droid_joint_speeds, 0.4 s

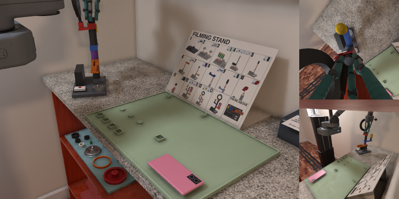R joints -5 -42 36 78 -18 80 113, 485 325 1207, -8 2 -100, 100 -2 -8, 31. Torso joints 980. Camera -2 -810 1386, 52 74 -43, 82 -57 -1

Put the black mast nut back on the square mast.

[-0.04, 0.05, 0.02, -0.02, -0.03, 0.04, 0.28, 0.80, 0.000]
